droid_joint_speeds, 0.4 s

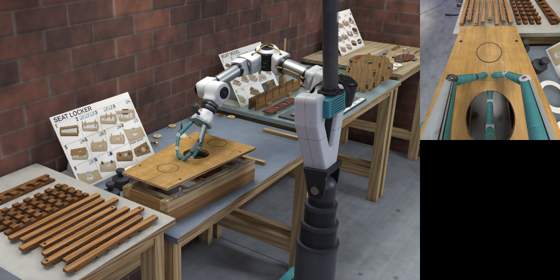R joints 106 16 -104 102 -76 33 -69, 439 273 149, 2 69 -72, 86 -38 -34, 19, tips 0 -13 199, 10 5 198, -20 11 201. Torso joints 278. Base. Camera -724 1713 971, 54 -75 -37, -81 -59 1

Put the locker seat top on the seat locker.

[-0.02, -0.02, -0.01, -0.01, -0.02, 0.00, -0.02, 0.98, 0.000, 0.000, 0.000, 0.000, 0.000, 0.000, 0.000, 0.000, 0.000, 0.000, 0.000, 0.000, 0.000]
